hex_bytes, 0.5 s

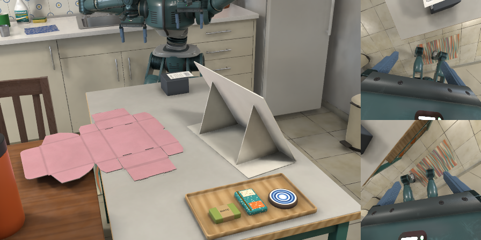R -263 516 2053, 0 100 0, -98 0 21, 110. L 28 448 2024, 0 100 0, -98 0 21, 110. Base. Camera 1515, -2 43 90, 100 4 0

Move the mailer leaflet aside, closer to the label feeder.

800800800800800800000800800800800800800000762C79722
